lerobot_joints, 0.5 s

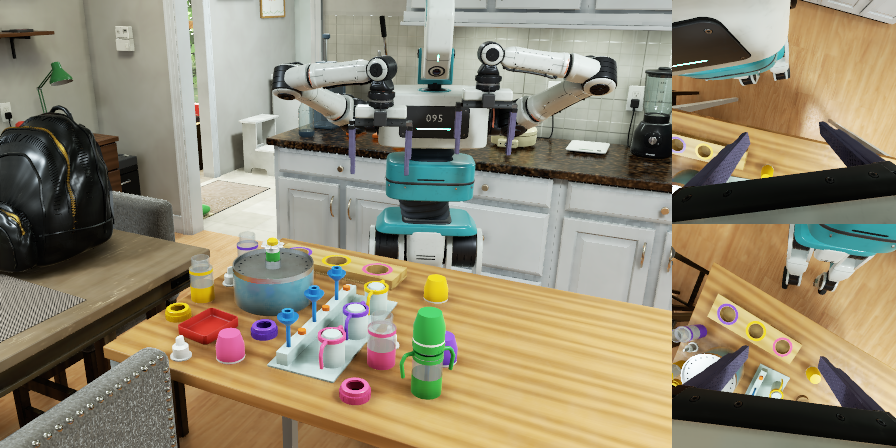R joints 121 37 -95 101 -63 98 -115, 414 -150 289, 0 0 -100, 0 100 0, 128. L joints 127 40 -84 123 -49 98 -92, 276 130 316, 0 0 -100, 0 100 0, 128. Torso joints 399. Base. Camera 2044 -107 715, -94 -9 -33, -10 100 0
{"right_j1.pos": 120.7, "right_j2.pos": 36.9, "right_j3.pos": -95.1, "right_j4.pos": 101.3, "right_j5.pos": -63.2, "right_j6.pos": 98.4, "right_j7.pos": -114.7, "right_grip.pos": 100, "left_j1.pos": 127.3, "left_j2.pos": 39.8, "left_j3.pos": -83.7, "left_j4.pos": 122.5, "left_j5.pos": -49.1, "left_j6.pos": 98.4, "left_j7.pos": -92.4, "left_grip.pos": 100, "t1.pos": 399.2, "forward.pos": 0.0, "left.pos": 0.0, "turn_left.pos": 0.0}

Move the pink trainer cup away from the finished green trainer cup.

{"right_j1.pos": 120.7, "right_j2.pos": 37.1, "right_j3.pos": -95.1, "right_j4.pos": 101.4, "right_j5.pos": -63.3, "right_j6.pos": 98.3, "right_j7.pos": -114.8, "right_grip.pos": 100, "left_j1.pos": 127.3, "left_j2.pos": 39.6, "left_j3.pos": -83.7, "left_j4.pos": 122.4, "left_j5.pos": -49.1, "left_j6.pos": 98.4, "left_j7.pos": -92.4, "left_grip.pos": 100, "t1.pos": 399.2, "forward.pos": -35.4, "left.pos": -4.5, "turn_left.pos": 12.9}
